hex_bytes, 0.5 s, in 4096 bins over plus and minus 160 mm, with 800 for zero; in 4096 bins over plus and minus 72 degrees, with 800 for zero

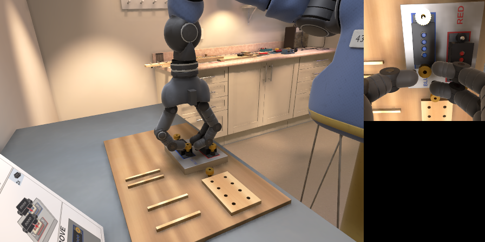R 0 262 500, 0 100 0, 95 0 32, 16, tips 0 -20 158, 15 19 160, -15 18 160. Camera 319, -2 36 93, 100 6 0

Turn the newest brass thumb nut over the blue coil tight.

8228447FF7FB803247E54800800800800800800800800800
